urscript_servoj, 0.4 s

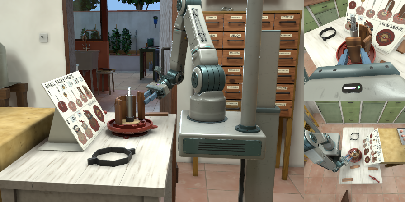R joints 70 32 6 136 64 66 12, 347 -169 138, 64 63 -44, 71 -70 2, 37. Torso joints 517. Base. Camera 139 1315 456, 11 -97 -21, -99 -11 0
servoj([1.2241, 0.5566, 0.1003, 2.3769, 1.1167, 1.1511, 0.2168])
rq_move(170)
set_torso([0.517])
set_base([0.000, 0.000, 0.0000])

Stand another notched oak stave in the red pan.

servoj([1.2144, 0.5826, 0.1058, 2.3709, 1.1364, 1.1367, 0.2096])
rq_move(193)
set_base([0.000, 0.000, -0.0002])
